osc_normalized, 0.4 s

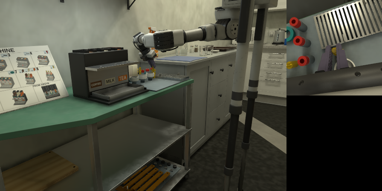R 725 -11 900, -5 -57 -82, -100 8 1, 11. Base. Camera -147 1172 1103, 61 -74 -27, -78 -63 -3

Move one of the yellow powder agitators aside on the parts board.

[-0.247, -0.080, 0.343, 0.001, -0.001, 0.021, 0.99, 0.000, 0.000, 0.000]
